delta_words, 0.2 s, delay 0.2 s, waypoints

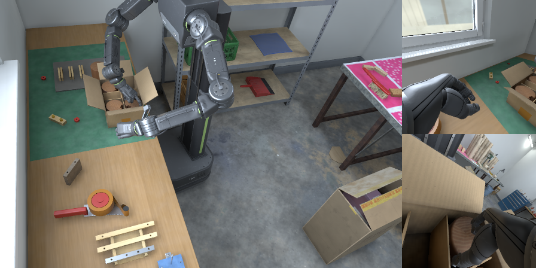R -220 1218 1217, 1 100 1, 93 -1 -37, 52, tips 14 0 104, 17 35 53, 1 94 106, -9 32 50, -18 32 45. L -192 1035 874, -9 82 57, 99 0 16, 7, tips 17 -29 105, 18 -49 105, 3 -49 105, -11 -50 102, -23 -57 92. Base. Camera 1336, 9 76 64, 99 -12 0

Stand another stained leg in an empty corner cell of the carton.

R right 0 tipaway 0 open 15t495487497i500499500m500507498r500499500l501499500 L right 0 tipaway 0 open 1t500500500m500500500r500500500l500500500 B500500500
